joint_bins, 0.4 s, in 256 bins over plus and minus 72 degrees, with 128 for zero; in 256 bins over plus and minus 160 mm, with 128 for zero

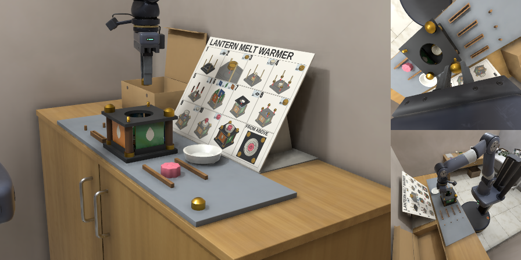R joints -3 31 73 0 76 -159, 538 29 181, 0 1 -100, 31 95 1, 26. Torso joints 530. Base. Camera -37 -1075 414, 53 80 -29, 84 -55 1

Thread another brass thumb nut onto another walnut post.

129 129 129 128 126 126 33 128 128 128 128
